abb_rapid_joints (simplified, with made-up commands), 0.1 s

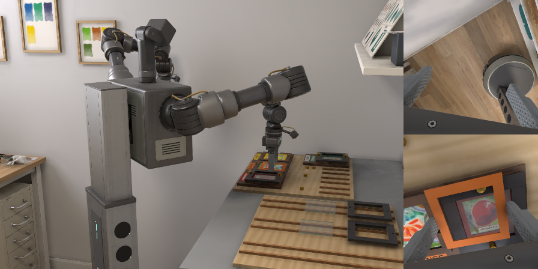R joints 106 19 -113 101 -70 12 39, 519 -150 80, 0 0 -100, -74 -67 0, 99. L joints -10 125 10 116 -71 29 128, 377 515 230, 0 0 -100, 0 -100 0, 110. Torso joints 721. Base. Camera -673 -1569 650, 50 83 -23, 85 -52 -1
T_ROB_R: MoveAbsJ [106.4,18.9,-113.2,101.5,-69.7,11.9,39.5], v10, fine, tool0;
T_ROB_R: g_MoveTo 99.2;
T_ROB_L: MoveAbsJ [-10.5,125.0,9.7,116.2,-70.8,29.1,127.6], v10, fine, tool0;
T_ROB_L: g_MoveTo 110.0;
Set_torso [720.8];
Set_base [0.0,0.0,0.0];

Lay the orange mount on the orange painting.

T_ROB_R: MoveAbsJ [106.0,10.4,-114.3,89.5,-68.7,15.8,36.7], v500, fine, tool0;
T_ROB_R: g_MoveTo 95.7;
T_ROB_L: MoveAbsJ [-10.3,125.1,9.7,116.0,-70.9,29.4,127.3], v10, fine, tool0;
Set_torso [719.0];
